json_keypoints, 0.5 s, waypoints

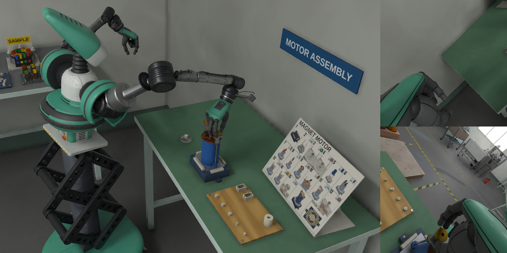R 370 -530 235, -1 0 -100, -99 -12 1, 27, tips 11 22 124, 23 63 124, 7 64 125, -10 43 56, -22 42 51. L 411 183 338, -1 0 -100, -91 42 1, 8, tips 15 -31 124, 15 -63 126, 7 -44 74, -10 -40 66, -22 -39 59. Base. Camera -630 -1512 1161, 55 64 -54, 77 -64 3
{"right": {"points": [371.6, -529.9, 354.5, 393.3, -526.7, 234.2, 346.6, -532.4, 234.8], "thumb": [10.8, 21.6, 123.7], "index": [23.4, 62.7, 124.2], "middle": [6.6, 64.4, 125.1], "ring": [-10.0, 42.8, 55.8], "little": [-21.9, 41.8, 51.0]}, "left": {"points": [411.8, 183.0, 458.0, 398.2, 189.0, 338.2, 423.4, 177.5, 337.9], "thumb": [15.4, -31.0, 124.1], "index": [15.3, -63.3, 125.5], "middle": [6.7, -43.9, 74.3], "ring": [-9.7, -40.3, 66.2], "little": [-21.6, -39.2, 59.3]}, "base": [0.0, 0.0, 0.000]}

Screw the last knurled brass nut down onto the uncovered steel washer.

{"right": {"points": [372.3, -526.9, 354.3, 383.4, -506.1, 234.3, 359.9, -547.3, 234.4], "thumb": [13.9, 25.7, 123.7], "index": [23.5, 66.9, 125.2], "middle": [6.6, 68.8, 125.2], "ring": [-10.0, 41.2, 61.1], "little": [-21.5, 39.8, 55.2]}, "left": {"points": [411.3, 182.8, 458.3, 397.9, 188.8, 338.4, 422.7, 177.4, 338.2], "thumb": [15.4, -31.3, 124.2], "index": [14.8, -62.4, 125.0], "ring": [-9.6, -40.3, 66.1], "little": [-21.2, -38.9, 58.7]}, "base": [0.0, 0.1, 0.000]}
